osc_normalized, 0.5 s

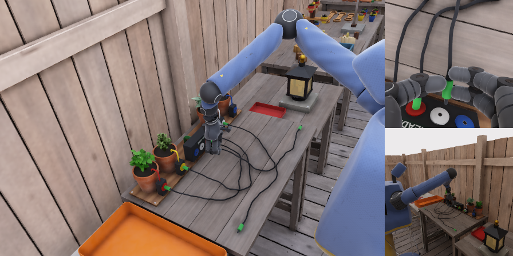R 739 17 919, 5 -14 -99, -38 91 -15, 4, tips 0 -15 158, 15 9 161, -15 13 161. Base. Camera -112 859 1913, 63 -52 -58, -70 -71 -12

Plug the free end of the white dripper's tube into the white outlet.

[0.161, 0.002, -0.102, -0.048, -0.026, -0.271, 1.00, 0.000, -0.011, 0.020, 0.000, 0.017, 0.018, 0.000, 0.011, 0.013, 0.000, 0.000, 0.000]
